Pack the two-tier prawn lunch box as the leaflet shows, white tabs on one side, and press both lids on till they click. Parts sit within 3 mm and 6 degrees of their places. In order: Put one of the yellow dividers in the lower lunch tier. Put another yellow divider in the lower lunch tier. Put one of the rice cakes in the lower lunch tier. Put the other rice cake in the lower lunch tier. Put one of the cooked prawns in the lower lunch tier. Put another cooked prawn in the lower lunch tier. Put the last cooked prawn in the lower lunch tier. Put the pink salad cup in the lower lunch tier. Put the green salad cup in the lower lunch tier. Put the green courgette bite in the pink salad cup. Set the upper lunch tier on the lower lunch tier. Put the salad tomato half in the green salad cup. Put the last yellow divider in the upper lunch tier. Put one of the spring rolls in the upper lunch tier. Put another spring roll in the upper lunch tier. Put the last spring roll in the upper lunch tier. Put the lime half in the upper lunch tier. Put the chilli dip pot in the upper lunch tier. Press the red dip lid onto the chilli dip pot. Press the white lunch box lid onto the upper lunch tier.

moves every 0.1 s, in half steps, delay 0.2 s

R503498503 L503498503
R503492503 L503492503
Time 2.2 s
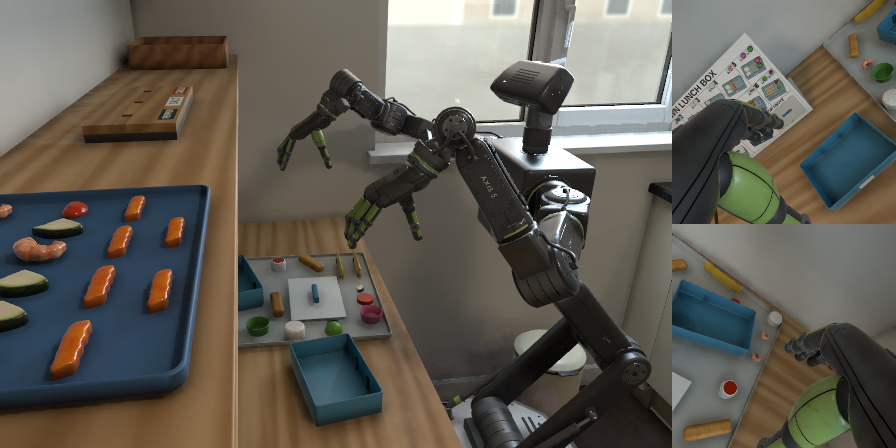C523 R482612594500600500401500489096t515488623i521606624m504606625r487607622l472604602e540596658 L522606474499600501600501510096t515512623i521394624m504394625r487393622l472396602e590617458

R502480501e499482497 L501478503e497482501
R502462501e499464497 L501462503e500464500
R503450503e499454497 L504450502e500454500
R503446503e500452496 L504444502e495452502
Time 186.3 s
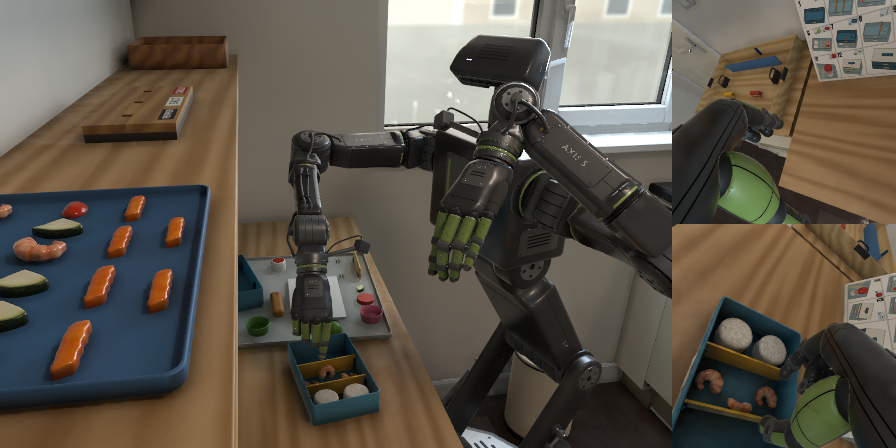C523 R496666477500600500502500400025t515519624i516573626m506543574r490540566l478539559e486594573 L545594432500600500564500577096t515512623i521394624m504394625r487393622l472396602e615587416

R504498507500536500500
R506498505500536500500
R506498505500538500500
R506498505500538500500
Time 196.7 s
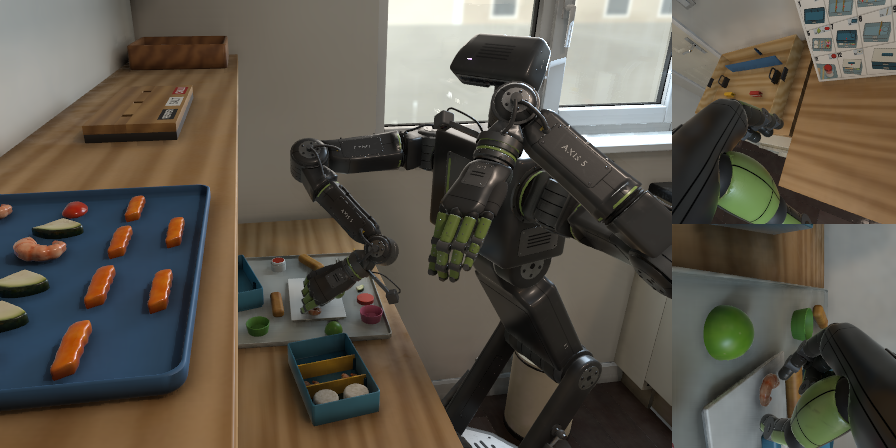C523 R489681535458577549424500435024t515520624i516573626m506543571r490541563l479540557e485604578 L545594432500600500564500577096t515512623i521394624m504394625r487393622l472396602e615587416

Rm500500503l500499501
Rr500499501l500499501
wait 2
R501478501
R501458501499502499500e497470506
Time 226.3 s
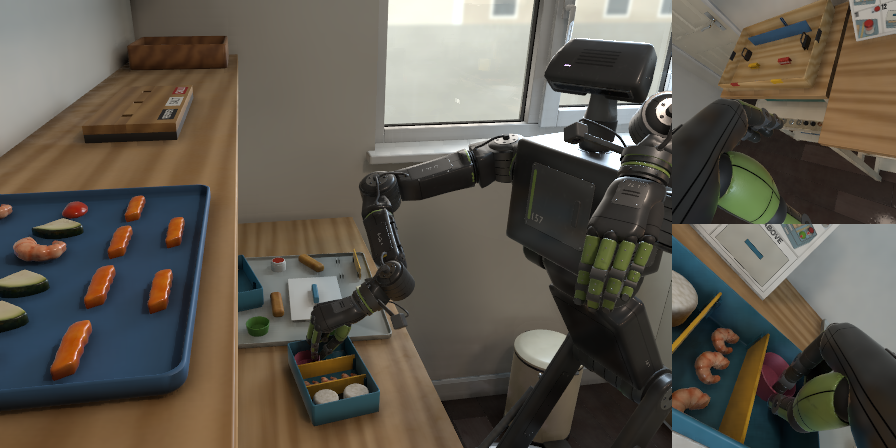C523 R493681489467594503409470471000t515540624i516554626m506545564r490542557l478541552e528622569 L588594413500600500563500578096t515512623i521394624m504394625r487393622l472396602e659587398

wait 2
Rt502505499i501495498
R500498503t500501500i500499500
Rt500499500i500502500
Rt500497500i500503500
R502498504t500495500i499505500
Ri499504500
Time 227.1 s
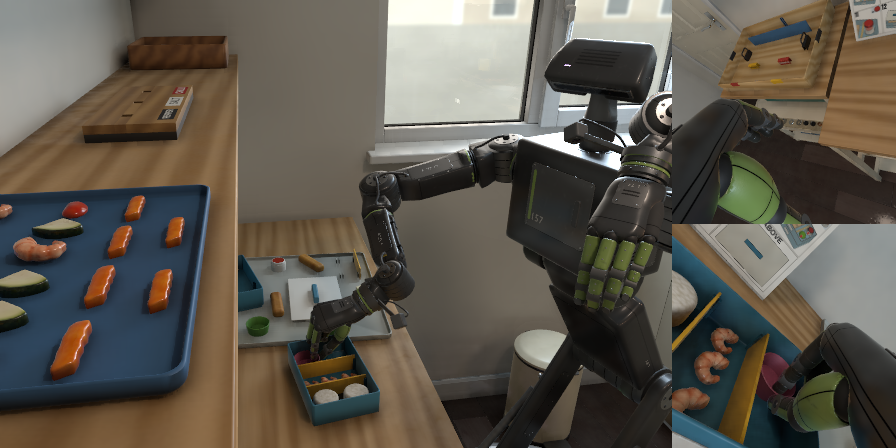C523 R493681489467594503409470471000t515539625i516555626m506545564r490542557l478541552e528622570 L588594413500600500563500578096t515512623i521394624m504394625r487393622l472396602e659587398

Rt500498500m500499503r500499502l500499502
Rm500498504r500497504l500499504
Rm500500503r500498506
Rm500498504l500500503
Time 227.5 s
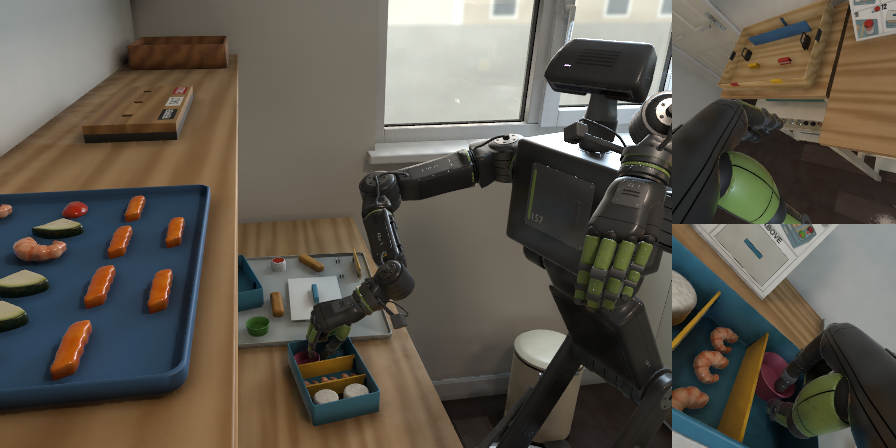C523 R493681489467594503409470471002t515535625i516559626m506544566r490542558l478541553e528622570 L588594413500600500563500578096t515512623i521394624m504394625r487393622l472396602e659587398

Rm500498504r500501503
Rm500499504r500500502l500500502
Rr500500502
R500488503m500501502r500500502l501500501
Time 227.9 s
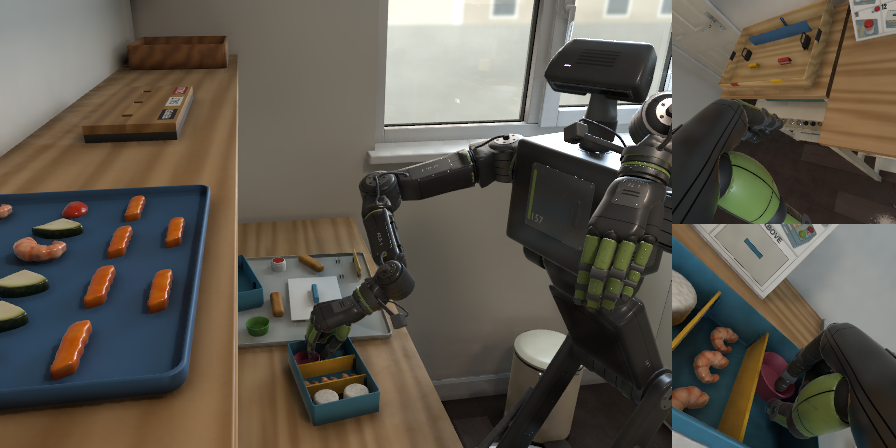C523 R493681489467594503409470471001t515535625i516559626m507542571r490540564l478540557e528622570 L588594413500600500563500578096t515512623i521394624m504394625r487393622l472396602e659587398

R500464503
R500440503t500497500i500503500m500501502l501499501
R499424504e490458507
R486426514500498494500e491456519
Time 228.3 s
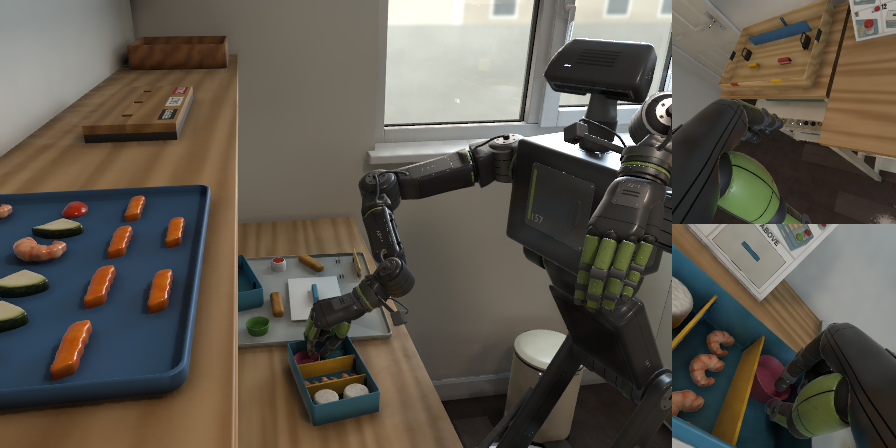C523 R493678489467594503409470471001t515535625i516559626m507543573r490540566l478540558e528620570 L588594413500600500563500578096t515512623i521394624m504394625r487393622l472396602e659587398

R457454536500496486500e494468544
R431484555500494480500e497476555
R418500566499492477500
R415502566499492477500
